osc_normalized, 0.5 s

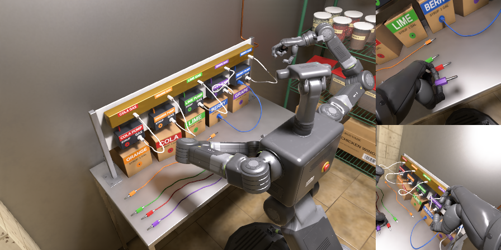R 336 -311 456, 21 43 -88, 78 47 41, 18, tips 17 24 106, 17 70 107, 6 44 74, -10 40 66, -21 39 60. L 290 -48 10, 0 -24 -97, -100 -2 0, 3, tips 18 -33 106, 21 -58 107, 7 -44 64, -10 -41 57, -22 -41 52. Base. Camera -347 760 1103, 61 -46 -64, -64 -77 -6

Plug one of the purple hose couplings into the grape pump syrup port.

[-0.002, 0.000, 0.000, 0.000, 0.000, 0.000, 0.62, 0.000, 0.000, 0.000, 0.000, 0.000, 0.000, 0.000, 0.000, 0.000, 0.000, 0.000, 0.000, 0.000, 0.000, 0.000, 0.087, -0.061, 0.398, -0.137, 0.119, 0.122, 1.00, -0.007, 0.038, 0.027, -0.016, -0.037, 0.027, -0.001, 0.000, -0.006, -0.007, -0.017, -0.009, -0.002, -0.006, -0.004, 0.000, 0.000, 0.000]
